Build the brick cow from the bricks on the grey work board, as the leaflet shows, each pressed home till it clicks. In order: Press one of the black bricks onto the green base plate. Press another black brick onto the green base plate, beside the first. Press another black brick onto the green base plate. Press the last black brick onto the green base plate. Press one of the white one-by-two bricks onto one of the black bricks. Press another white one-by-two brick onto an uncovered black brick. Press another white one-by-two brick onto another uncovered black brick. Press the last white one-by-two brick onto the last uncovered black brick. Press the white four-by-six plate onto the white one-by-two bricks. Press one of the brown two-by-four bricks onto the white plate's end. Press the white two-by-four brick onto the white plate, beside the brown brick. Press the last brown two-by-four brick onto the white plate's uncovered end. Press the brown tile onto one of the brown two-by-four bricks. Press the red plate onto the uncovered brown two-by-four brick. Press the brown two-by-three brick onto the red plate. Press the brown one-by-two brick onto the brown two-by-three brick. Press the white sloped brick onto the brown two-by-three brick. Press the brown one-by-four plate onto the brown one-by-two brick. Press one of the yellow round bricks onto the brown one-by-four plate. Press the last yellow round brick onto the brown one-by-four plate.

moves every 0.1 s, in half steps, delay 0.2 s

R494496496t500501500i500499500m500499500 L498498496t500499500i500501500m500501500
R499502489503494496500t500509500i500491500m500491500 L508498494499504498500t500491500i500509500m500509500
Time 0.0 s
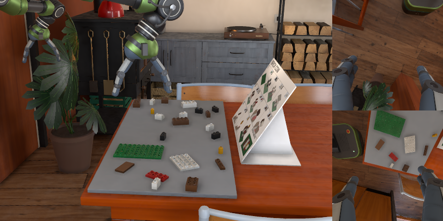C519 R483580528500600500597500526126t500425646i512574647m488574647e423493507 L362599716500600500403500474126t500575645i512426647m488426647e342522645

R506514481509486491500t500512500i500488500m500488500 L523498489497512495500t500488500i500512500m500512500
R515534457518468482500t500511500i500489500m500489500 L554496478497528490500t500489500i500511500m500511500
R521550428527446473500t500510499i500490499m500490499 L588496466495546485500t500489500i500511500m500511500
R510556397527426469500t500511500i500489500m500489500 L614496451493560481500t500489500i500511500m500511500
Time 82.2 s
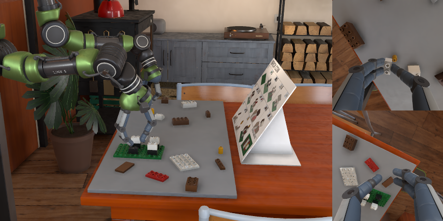C519 R479613518498600500408498461023t500479645i512520647m488520646e381561536 L483634670491599508579512439009t500513644i512487647m488487646e394560652

R501494475499512498500 L479488328497550499500
L478488326498550501500
L480488325498550501500
L480488325498550501500
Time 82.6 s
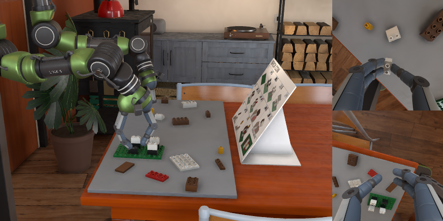C519 R479611509500600500403500474023t500479645i512520647m488520646e381560535 L480632643493599510559512420009t500513644i512487647m488487646e389561649

L480488327497550499500
L480488327497550499500
L480488327496550500500t500473485
L480488327496550502500
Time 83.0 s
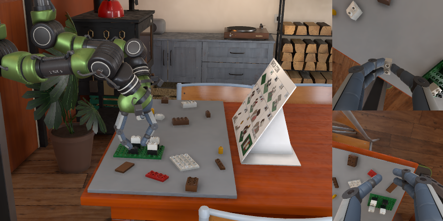C519 R479611509500600500403500475023t500479645i512520647m488520646e382560535 L477630616496599512535512407009t500513644i512487647m488487646e390561647

L480490327498550501500
L481498329498548501500
L482508340498546501500
L486522376498536501500
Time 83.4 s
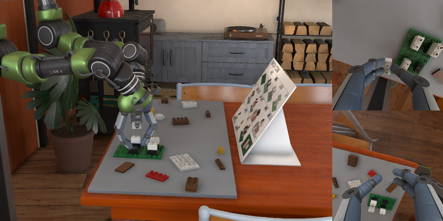C519 R479611509500600500403500475023t500479645i512520647m488520646e382560535 L475629589499599512509512401009t500513644i512487647m488487646e397560642

L491530418498526501500
L495526458
L497516484497508499500
hold
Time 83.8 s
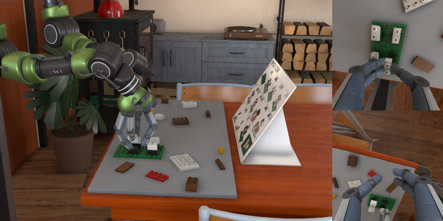C519 R479611509500600500403500475023t500479645i512520647m488520646e382560535 L473632570501599512490512401009t500513644i512487647m488487646e406557632

hold
L498498501498500501500
R498498501
hold
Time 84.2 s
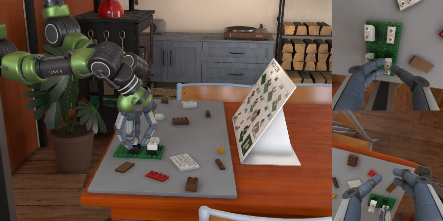C519 R479611509500600500403500475023t500479645i512520647m488520646e381560535 L472634568502599511487512401009t500513644i512487647m488487646e407556631

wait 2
R497496504 L499500503
hold
R497498504
L499498503
hold
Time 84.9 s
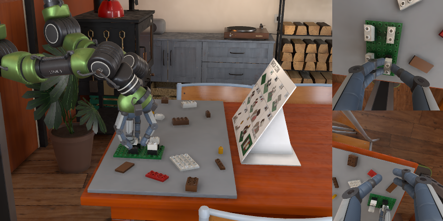C519 R479611509500600500403500475023t500479645i512520647m488520646e381560535 L473634568501599511487511401009t500513644i512487647m488487646e407556631

Lt500474486i500526486m500525487
hold
L499502503
L501506502502500499500
L503510501504498498500
L503512501
L500514500
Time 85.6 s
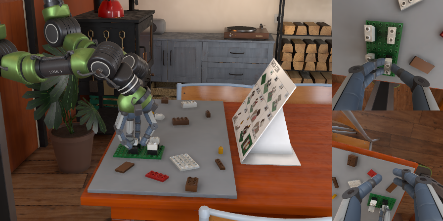C519 R479611509500600500403500475023t500479645i512520647m488520646e381560535 L473634569501599511488512401009t500513644i512487647m488487646e407556631

L498514501
L498514501
L495516503
L495518503502500499500
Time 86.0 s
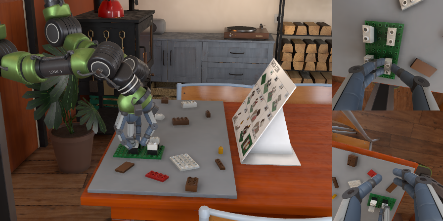C519 R479611509500600500403500475023t500479645i512520647m488520646e381560535 L473637569501599513488513402009t500513644i512487647m488487646e408556630

L495520503
L495518503
hold
Lt500473485i500525488m500524489
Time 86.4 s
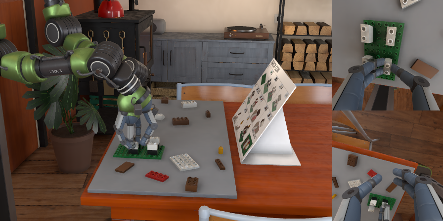C519 R479611509500600500403500475023t500479645i512520647m488520646e381560535 L473638568502599513488513402009t500513644i512487646m488487646e409555629

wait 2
Rt500497501i500503501m500503501
Rt500484504i500516504m500516504
Rt500467505i500530504m500535505
Rt500456500i500545500m500542501
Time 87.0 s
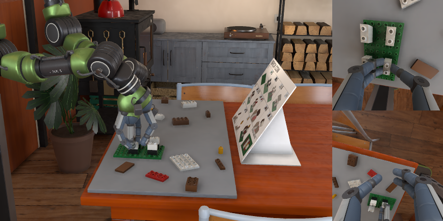C519 R479611509500600500403500475024t500479646i512520647m488520646e382560535 L473638568502599513488513402008t500512643i512486646m488486646e409555629

Rt500461496i500536497m500539496
Rt500475495i500527495
hold
hold
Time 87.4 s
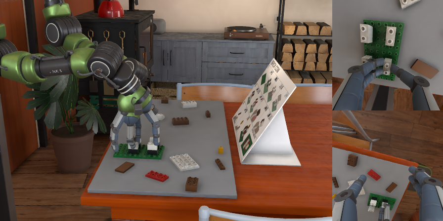C519 R479611509500600500403500475108t500436649i512561650m488561650e382560535 L473638568502599513488514402008t500512643i512486646m488486646e409555629

hold
Rt500509500i500491500m500492500 L497506504t500486494i500513495m500513495
R502500504t500512500i500488500m500488500 L499500503t500499500i500501500m500501500
R509508514t500511500i500488500m500489500 L499500503500500500500t500501500i500499500m500499500
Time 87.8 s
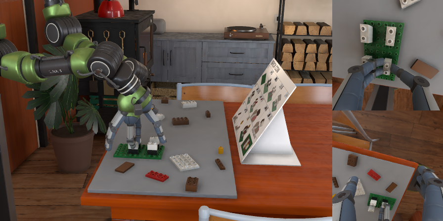C519 R479611509500600500403500475126t500425646i512574646m488573647e382560535 L473638568502599513488514402009t500512643i512486646m488486646e409555629

R521518530501498497500t500510499i500489499m500490499 L500500504t500503500i500498500m500498500
R541536558502496495500t500511500i500489500m500490500 L499498503t500503500i500497500m500497500
R560552587502494490500t500511500i500488500m500489500 L499494503t500503500
R576566606502494490500t500511500i500488499m500488500 L498478501
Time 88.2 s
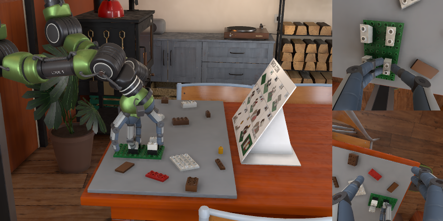C519 R481613511500600500403500474101t500440646i512557647m488558647e382561535 L473638568502599514488514402014t500515644i512484647m488483647e409556629

R584574617503494488500t500511498i500488495m500489497 L498462505i500498500
R587576620503494488500t500511494i500488490m500489492 L498446532498500501500t500502501m500499500
R586578623503494488500t500512488i500487486m500488486 L497444571t500503502m500499500
R585576619504494489500t500513486i500489489m500488487 L493460614496498502500
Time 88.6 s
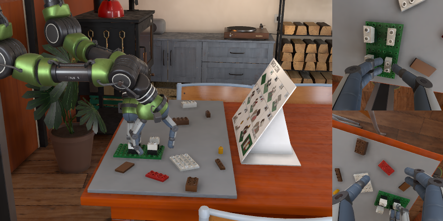C519 R493623527505600501404505471072t500454645i512542644m488544645e387560536 L473634569502599513488514402019t500517644i512481647m488481647e408556630

R580572615504494489500t500511489i500496493m500496493 L493482646t500502501m500499500
R565560593504494489500t500504494i500497497m500497496 L493500664496496500500t500501500
R546546567t500502498i500499499m500497498 L491508669t500501500
R525528537t500503498i500496499m500496498 L492512671496496502500
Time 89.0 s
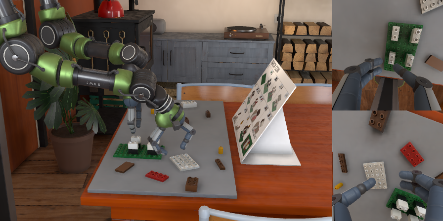C519 R507636546510599503406510468045t500469630i512530631m488532632e400557538 L473629586502599511489511401022t500520646i512481647m488480647e401559638

R511512517t500501500i500500501m500499500 L491512669
Rt500504499i500497500m500498500 L491512669498498501500
Rt500499501i500501501m500500501 L491512669497498499500
L492512671497498499500
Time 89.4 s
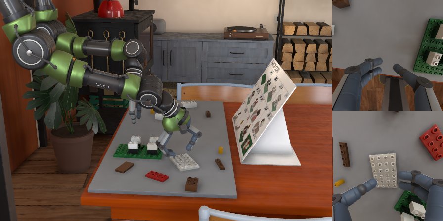C519 R511640552512599504407513467041t500471629i512528630m488529630e408554540 L472630612501600509491509401023t500521646i512480647m488480647e391561646

Ri500501500 L492512671498496501500
L492512671498496501500
L492512671498496501500
L493512673498498501500
